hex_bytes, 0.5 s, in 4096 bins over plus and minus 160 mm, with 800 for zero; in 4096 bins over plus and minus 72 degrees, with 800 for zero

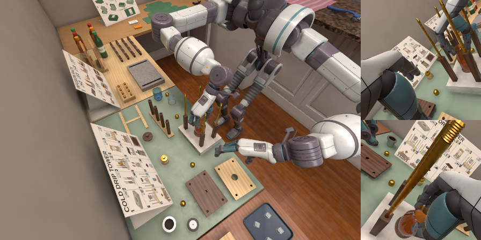R 76 716 491, 0 100 1, -81 1 -59, 29, tips 22 31 153, 34 80 155, 9 81 154. L 199 683 289, -34 94 7, 92 34 -20, 119, tips 22 14 152, 30 -130 154, 6 -130 154. Base. Camera 861, -3 82 58, 100 4 0

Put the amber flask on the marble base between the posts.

8048188077F98067FFE20800800800800800800800800800800800800800800800000800800800800800800800800800800800800
